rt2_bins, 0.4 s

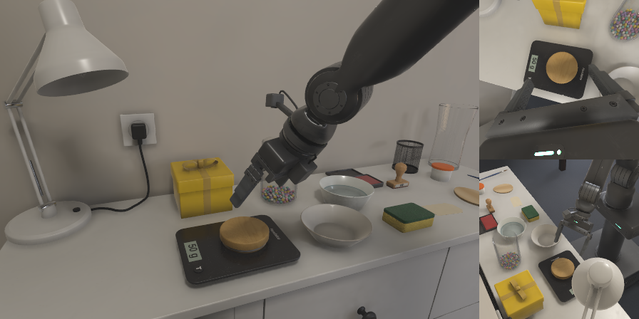R 533 232 146, 52 25 -82, 43 -90 0, 110. Camera 96 428 372, 89 -32 -33, -33 -94 1

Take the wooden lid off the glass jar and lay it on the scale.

0 126 127 131 128 128 128 0
